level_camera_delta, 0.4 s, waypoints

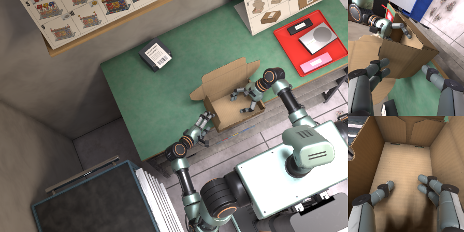R 76 1728 548, -62 73 -27, -50 -11 86, 49, tips 0 -34 145, 12 33 147, -12 32 146. L -59 1646 445, 56 51 65, -17 84 -52, 68, tips 0 43 146, 12 -42 147, -12 -41 146. Base. Camera 2571, -12 95 28, 99 13 0

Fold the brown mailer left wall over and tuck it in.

R501508499499500499503t500500500i500500500m500506502 L503507531501544523501t500500500i500499499m500500500 B500500500
